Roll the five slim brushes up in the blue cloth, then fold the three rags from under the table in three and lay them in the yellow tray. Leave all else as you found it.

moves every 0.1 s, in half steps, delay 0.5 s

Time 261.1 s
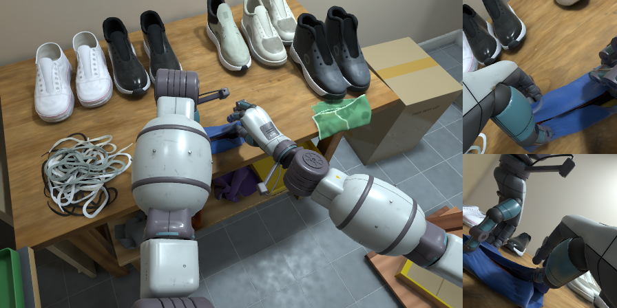C556 R508660386459566564465425555050t521523656i530592658m505595658e637648274 L474670380509597477534476409051t521479653i530408655m506407654e480623254

R490486507472498490500
R490490509472498490500
R490490509472498490500
R488492510472498490500
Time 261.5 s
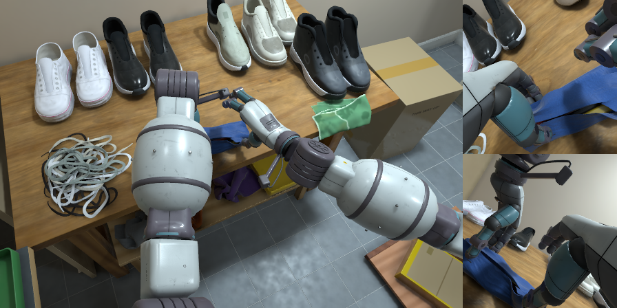C556 R508657384464576554460435564096t522499653i530616655m506616655e641643285 L474670380509597477534476409051t521479653i530408655m506407654e480623254

R488496510470498490500
R490500507470500490500
R490506507471500492500e474472537
R489512505471500494500e474476533
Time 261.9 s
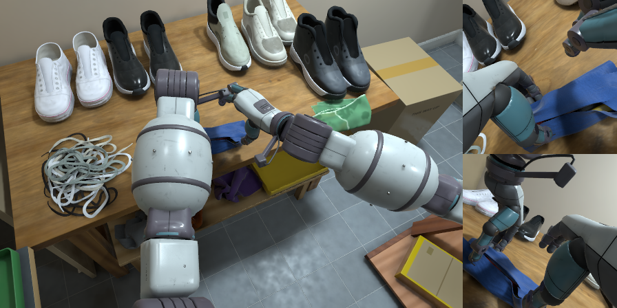C556 R506655385470589535455455577098t522499653i530617655m506617655e639633302 L474670380509597477534476409051t521479653i530408655m506407654e480623254

R490514507471500494500e473478527
R491514505475500495500
R495510504482500497500
R498508501489500499500
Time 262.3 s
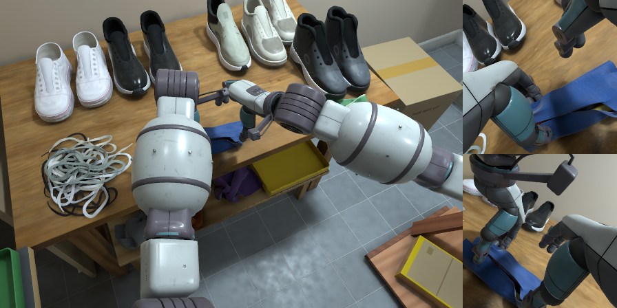C556 R504655386477596515452475584098t522499653i530617655m506617655e634627311 L474670380509597477534476409051t521479653i530408655m506407654e480623254

hold
hold
R498500501500500500500
R498508499
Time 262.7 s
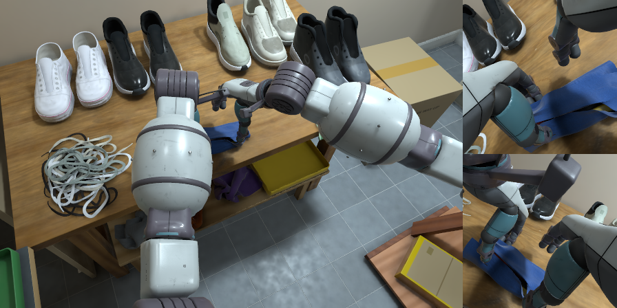C556 R502658386480598498451492587098t522499653i530617655m506617655e629623315 L474670380509597477534476409051t521479653i530408655m506407654e480623254

R495514497
R494522495
R494528493
R496534495
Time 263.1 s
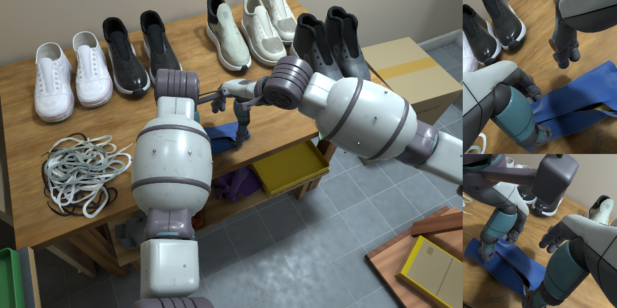C556 R502658386480598493451496587098t522499653i530617655m506617655e628623315 L474670380509597477534476409051t521479653i530408655m506407654e480623254

R497532497
R498530499
R499530498
R501526498
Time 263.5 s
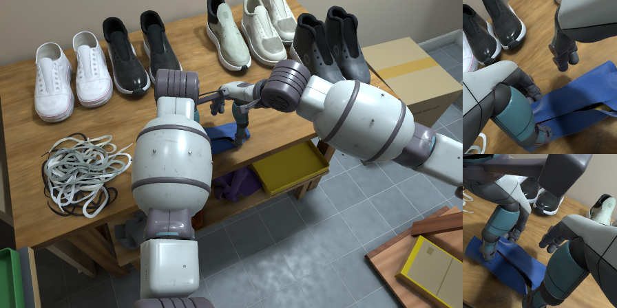C556 R501662385480598493451496587098t522499653i530617655m506617655e627624314 L474670380509597477534476409051t521479653i530408655m506407654e480623254

R499518498
hold
hold
hold
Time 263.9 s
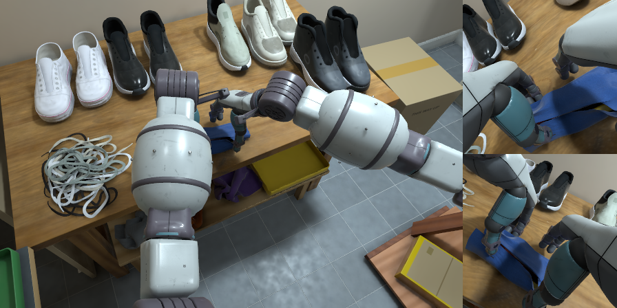C556 R500668385480598493451496587098t522499653i530617655m506617655e626626312 L474670380509597477534476409051t521479653i530408655m506407654e480623254

hold
R499500502t500505501i500498500m500499500
R497500505498500499500t500508501i500494500m500495500
R498500507t500511500i500491500m500492500
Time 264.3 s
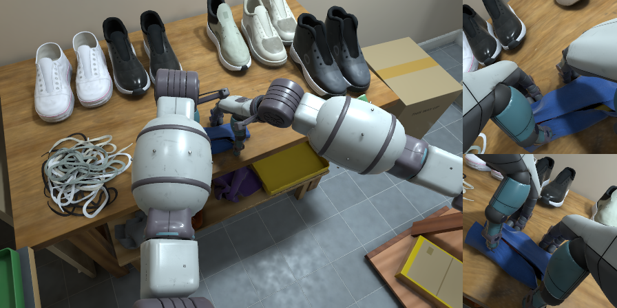C556 R500672385480598493451496587098t522499653i530617655m506617655e626627311 L474670380509597477534476409051t521479653i530408655m506407654e480623254

R498500507t499510500i500490500m500490500
R497500505t499503500i500495500m500495500
R495498506498500499500t500503500i500495500m500495500
R495498506t500501500i500499500m499500500
R496498507t500505500i500497500m500499500
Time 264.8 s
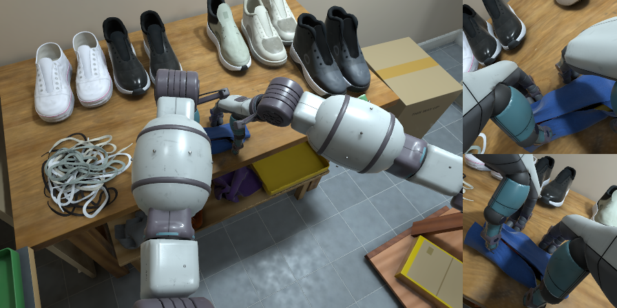C556 R500672385481598492451497587085t522506654i530611655m506612655e625626312 L474670380509597477534476409051t521479653i530408655m506407654e480623254

R497500505499500498500t500509500i500494500m500497499
R497500505t500510500
Rt501509500i500494500m500496500
R501500502498500501500t500505499m500496500
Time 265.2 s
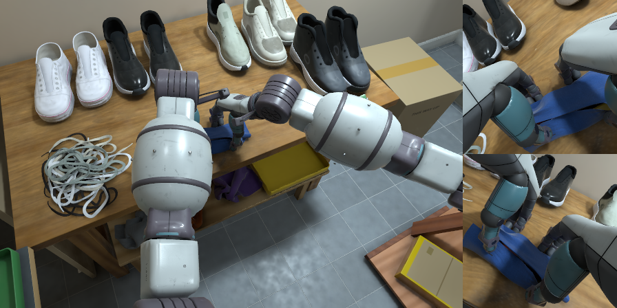C556 R499671386481598491451499587074t521511653i529604654m506606655e623625313 L474670380509597477534476409051t521479653i530408655m506407654e480623254

R500500500t500503499
hold
Rm500498500
Rt499501500
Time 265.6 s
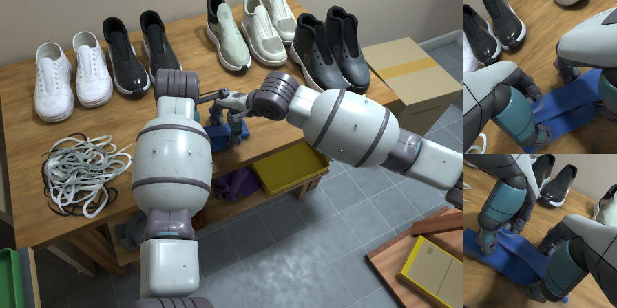C556 R498671387482598490451499587064t522517654i529600655m506603654e622625313 L474670380509597477534476409051t521479653i530408655m506407654e480623254

R499502502499500498500t500503500i500496500
R497500505494500495500t500505500i500495500m500498500
R496498507488500493500
R494496508485500492500t500506500i500495500e475474522
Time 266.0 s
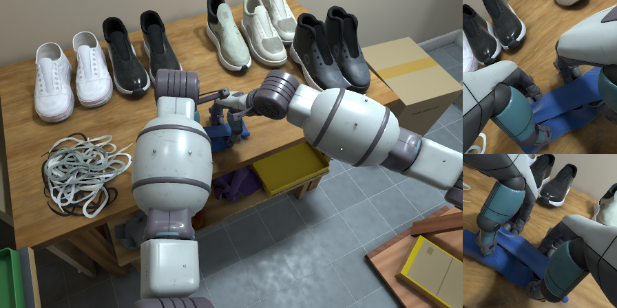C556 R498671387482598490451500587061t522518653i529599655m506600654e622624313 L474670380509597477534476409051t521479653i530408655m506407654e480623254

R494496508487498491500t499506500i500495500m500498500
R495494510487498491500t500506499i500495499m500497500
R497496509485500492500t500507499i500495499m500496500
R495494510485500492500t500507499i500494499m500496500
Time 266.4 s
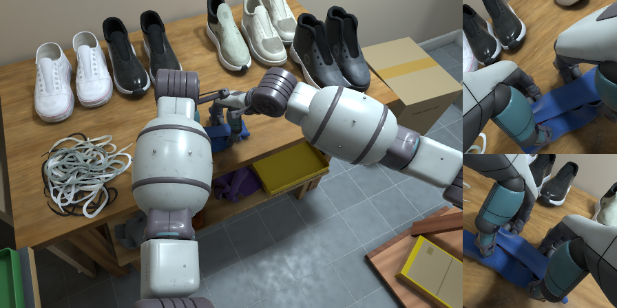C556 R498671388484598487451503587058t522519653i529597655m506598654e621624314 L474670380509597477534476409051t521479653i530408655m506407654e480623254

R497494509484502490500t500504500m500497500
Rt500501500i500498500
Rm500498500 L504502499508504506500
Rt499498500
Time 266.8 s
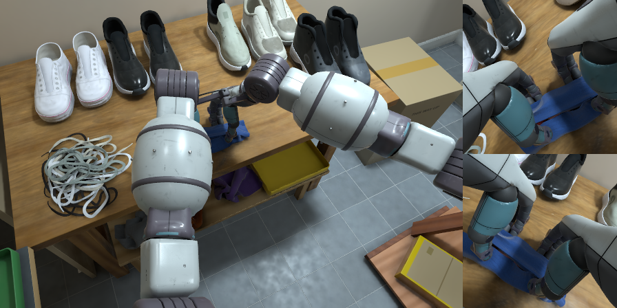C556 R497670389489597477451515586047t522526653i529592654m506595654e616619318 L474670380509597477534475410051t521479653i530408655m506407654e480623254

Rt499498501
Ri501501501
Rt500499501
hold
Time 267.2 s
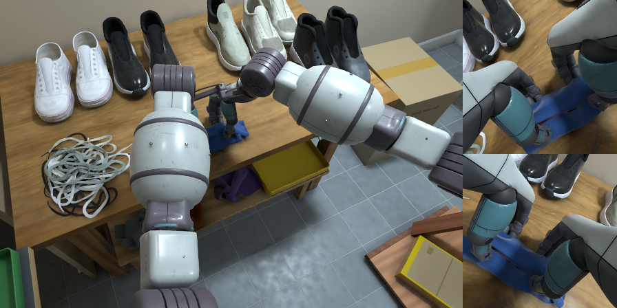C556 R497670390491596474451519585039t522530652i529587654m506592654e613617320 L474670380512596473535471411049t521478653i530409655m506407654e480621257

Ri500499500m500499501
R499498504493502496500
R503500503496500499500t500496500i500503500m500503500
R505502503501500504500t500492500i500509500m500508500
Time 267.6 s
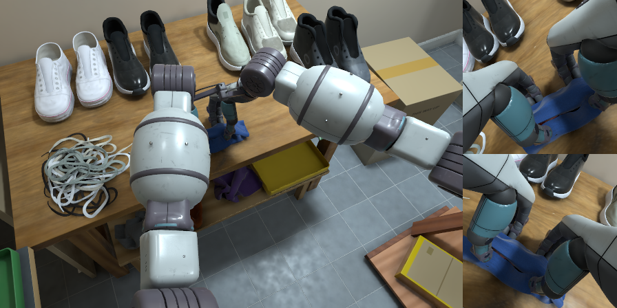C556 R497670390491596474451519585041t521528653i530589655m506590654e613617320 L474670380512595473534470411049t521478653i530409655m506407654e480621257

R507502502504498507500t500490500i500511500m500509500
R508504498505498511500
R505504496508496512500
R508506498510496512500
R506504498512498511500
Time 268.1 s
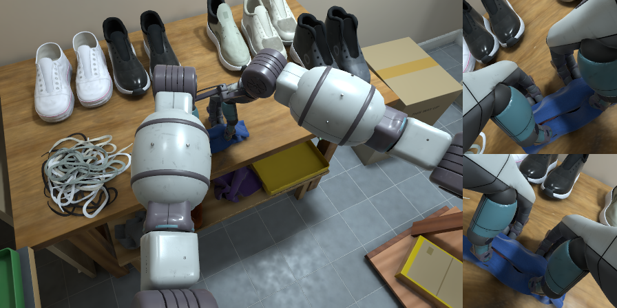C556 R497670390490596475450517585044t521526653i530590655m506591655e613617320 L474670380511596474535472411049t521478653i530409655m506407654e480621257

R506504498509498510500
hold
R502506501502500501500 L498502501
hold
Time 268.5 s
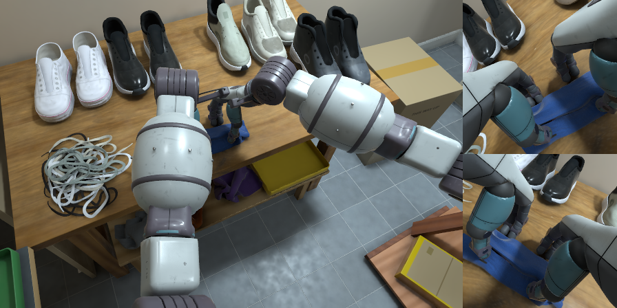C556 R498670390483597481447508585061t521517653i530599655m506599655e619620317 L474670380509597476534475409050t521478653i530409655m506407654e480622255

Rt498500500
Rt499504500i500497500m500497500
R500506500t499505500i500499500m500499500
R499506498t499508500i500497500m500498500
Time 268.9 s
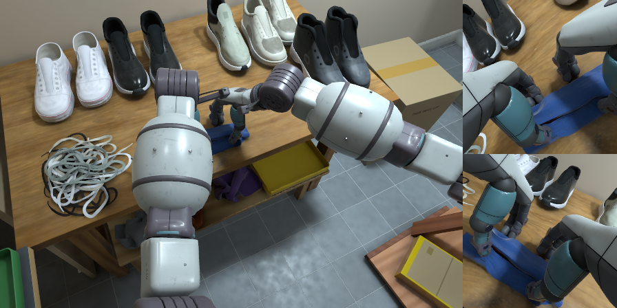C556 R499670390478597486446500584062t522517653i530599655m506599655e623623315 L474670380509597477534475409050t521478653i530409655m506407654e480623255

R499506496t499502500m500498500
Rt499502500
R499508498t499500500
R499508498t500501500i500499500
hold
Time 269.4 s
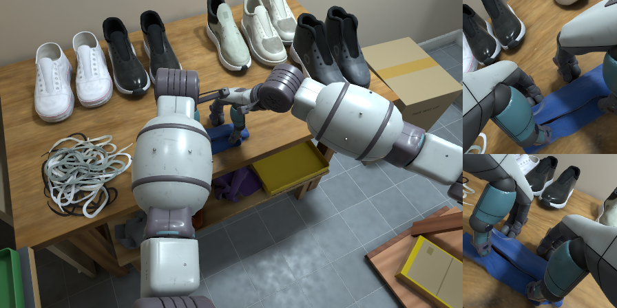C556 R499670389479597486446500584059t523518653i530598655m506597655e623623315 L474670380509597477534475409050t521478653i530409655m506407654e480623255

Rt500502500
Rt499502500
hold
Rt499503500
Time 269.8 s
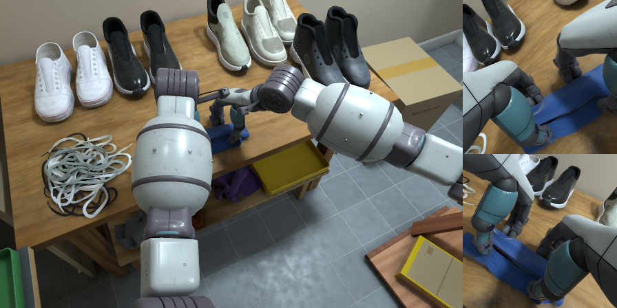C556 R499670389479597486446500584055t522520653i530596655m506595655e624623314 L474670380509597477534475409050t521478653i530409655m506407654e480623255

hold
Rt498503500
hold
hold
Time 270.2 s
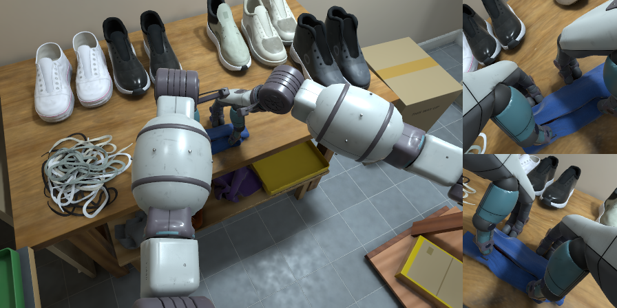C556 R499671389479597486446500584056t522519653i530595655m506595655e624623314 L474670380509597477534475409050t521478653i530409655m506407654e480623254

R500504500503500503500t498502499 L499500498504500501500
R499504498506500505500 L499498496510500499500
R501502498509500503500 L498498494513502496500
R501500498512500505500 L498494492515502495500
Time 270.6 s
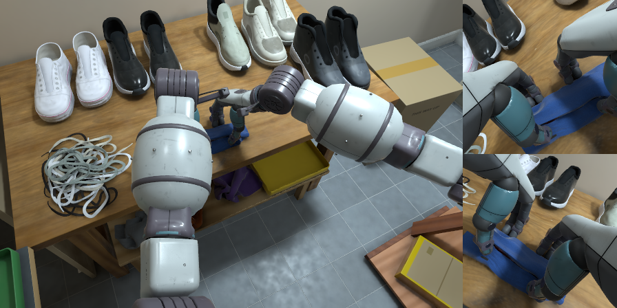C556 R499671389478597486446500584055t522520653i530595655m506595655e624623314 L474670380509597477534475409050t521478653i530409655m506407654e480623254

R501500498512500505500t499501500 L498494492517500495500
R501500498511500507500 L500494492517500495500
R503500495511500507500t499500501 L500494492517502495500
R503500495512500507500 L500496492518502497500t500502500i500495500m500497500
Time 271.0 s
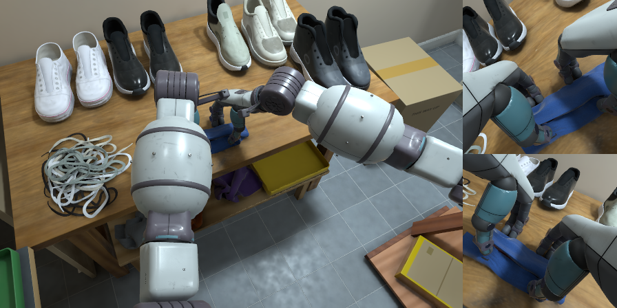C556 R499671388477596488446498584054t521521653i530595655m506595655e624624314 L474670379509598480534478409049t521478653i530409655m506407654e479624252

R501500496512500505500t500499501 L500496492518502499500
R501500496512500505500 L500496492519502501500
R503498495510500505500e516510489 L500498492517502501500
R503500495511500507500 L500498492516504499500
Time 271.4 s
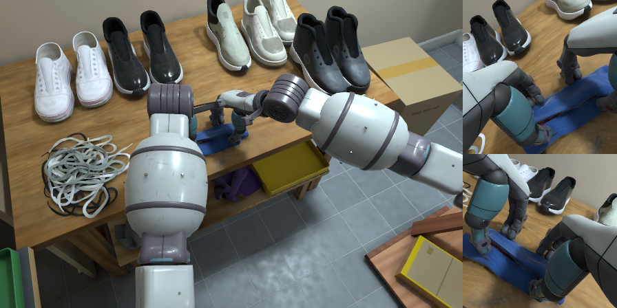C556 R499670388473596496446489584053t521522653i530595655m506595655e628627310 L474668378513599493532489406049t521477653i530409655m506407654e478630243

R503500495511500507500t501500500 L500498494518504499500
R503498495510502505500 L500498494519502501500
R501498498509502503500 L500500492515502500500
R499500496507500502500 L498500494508502500500
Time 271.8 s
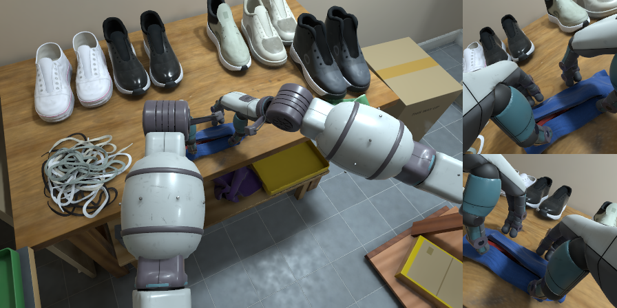C556 R499669388469595504447479582054t520521654i530595655m506595655e631630307 L474667377513599506531502405054t521479653i530405655m506404654e477634234

L499500498504500501500
hold
hold
hold
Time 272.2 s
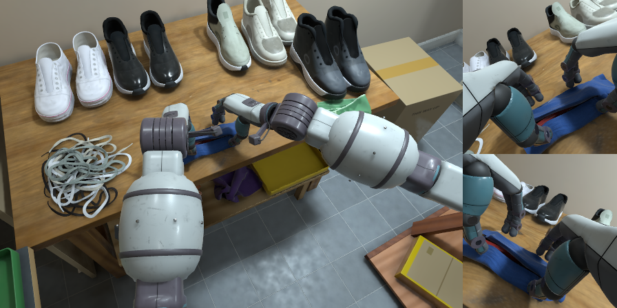C556 R500669387466593511449471581054t521521654i530595655m506595655e633632304 L474666376513597519529514405054t521479653i530404655m506404654e477637227

hold
hold
R497498490t500498500i500502500m500502500 L502506491506500500500t500502500i500498500m500498500
R492498481498500501500 L503508480513500502500
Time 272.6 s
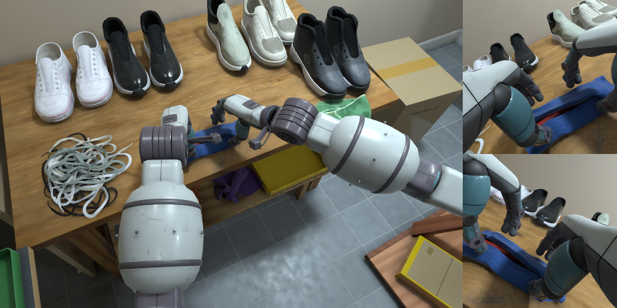C556 R499669387465593513449469580054t521521654i530595655m506595655e633633303 L473666376513597522528517406054t521479653i530404655m506404654e478638226

R491498476 L503512474518502503500
R492496479498500499500 L501506477517502501500
R496498487 L500506485509500502500
hold
L501500502
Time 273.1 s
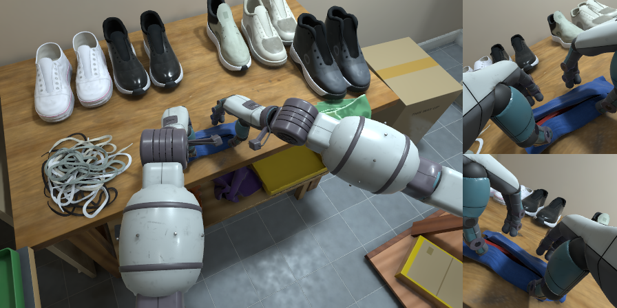C556 R499668386465593513449469580056t521520654i530596655m506596655e633633303 L474667375513596524528520406056t521480653i530404655m506403654e478638225

R501502502
hold
hold
R500502500498500499500 L500502500498500499500
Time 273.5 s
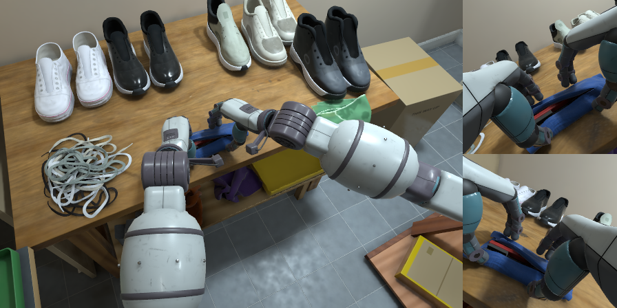C556 R497668382465593512449470581057t521519654i530597655m506597655e632634301 L474668371511594533527529408058t521481653i530403655m506402654e479642216

R500504500497500497500 L500504500495500497500
R498502501497500497500
hold
R500498500
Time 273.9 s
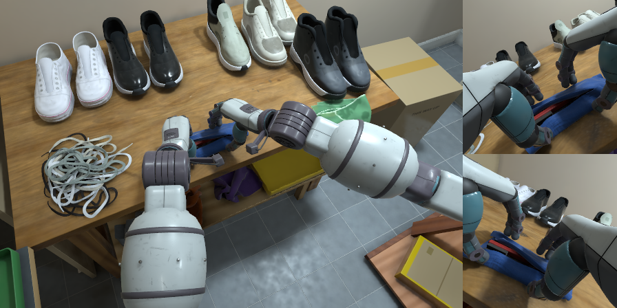C556 R498668382465593512449471581057t521519654i530597655m506597655e632634301 L474668371511594533527529408058t521481653i530403655m506402654e479642216

hold
hold
hold
hold
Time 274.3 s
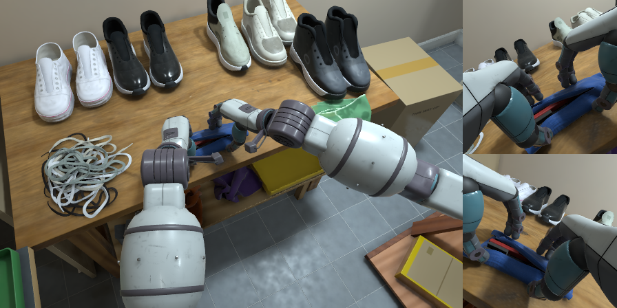C556 R497669382467594510448473581057t521519654i530597655m506597655e632634302 L474668371512594531528526408058t521481653i530403655m506402654e479642217

R500502500498500499500 L500502500498500499500
R500504500495500497500 L501504502493500498500
R499502502
hold
L499502498
hold
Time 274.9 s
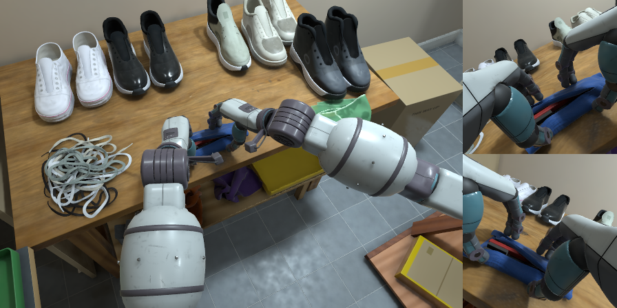C556 R498668382467594510448473581057t521519654i530597655m506597655e632633302 L474668371512594531528526408058t521481653i530403655m506402654e479642217

hold
hold
R500504500497500497500 L500502500498500499500
R500504500494500495500 L500504500496500499500
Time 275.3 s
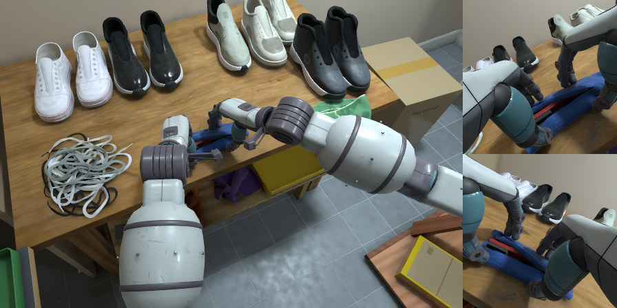C556 R497669382468594508448476582057t521519654i530597655m506597655e631633303 L474669371513595528528523407058t521481653i530403655m506402654e478641218

L498502501496500499500
hold
L500500500
hold
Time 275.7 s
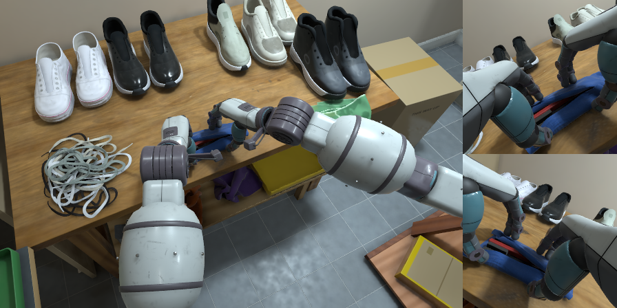C556 R498669382469595507448477582057t521519654i530597655m506597655e631633304 L474669371514595527528523407058t521481653i530403655m506402654e478641218

hold
hold
hold
R500502500498500499500 L501502502498500499500
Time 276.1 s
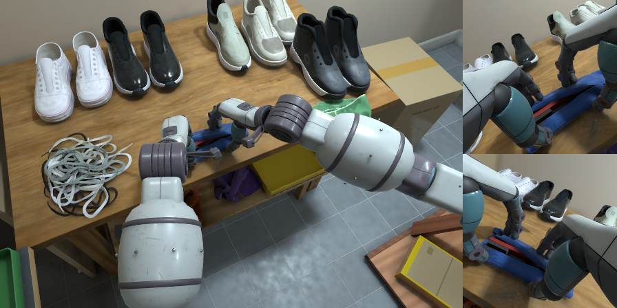C556 R498669382470595506447479582057t521519654i530597655m506597655e630632304 L474669371514596525528521406058t521481653i530403655m506402654e478640219

R500504500495500497500 L501504502495500497500
Re497490511 L501502502496500499500
L500500500
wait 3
Rm499500500
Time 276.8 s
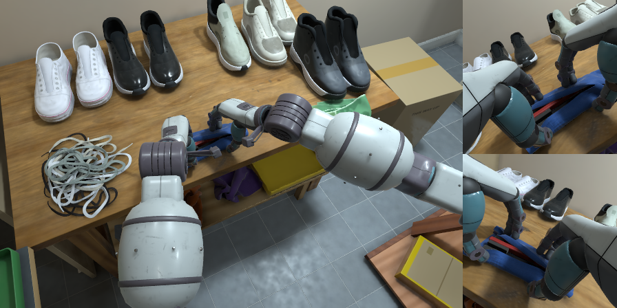C556 R498670382471596504447480583057t521519654i530597655m506597655e630632305 L474670371515596524528519406058t521481653i530403655m506402654e478640220

R499500502498500499500
R499502502497500497500 L498502501498500499500
R500504500495500497500 L498504501495500497500
R500504500
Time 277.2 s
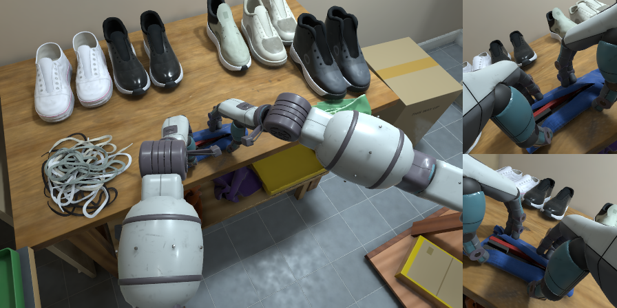C556 R498670382471596504447481583058t521519654i530597655m506597655e630631306 L474670371515596523528518406058t521481653i530403655m506402654e478640220

hold
L500502500498500501500
hold
L501500502m500501500
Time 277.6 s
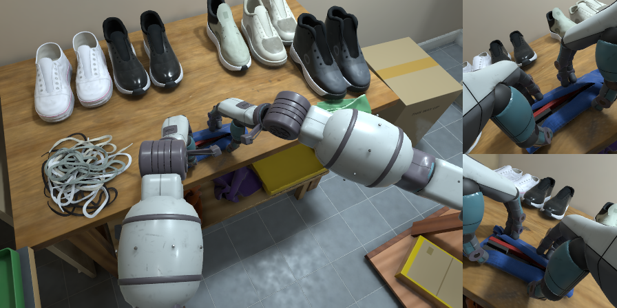C556 R497670382472596502447482583058t521519654i530597655m505597655e630630306 L474670371515596522528518406058t521481653i530403655m506402654e478640221

Rm501500500
hold
hold
Lm500500501
